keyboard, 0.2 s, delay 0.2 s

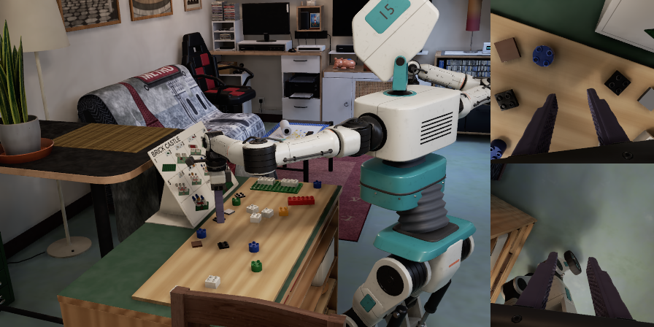R 620 609 2038, 0 100 0, 100 0 1, 44. L -115 739 1597, 1 100 0, -10 0 99, 44. Base. Camera 803, -1 33 94, 100 4 0

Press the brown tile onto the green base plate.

L> a26 f2 s36 q3
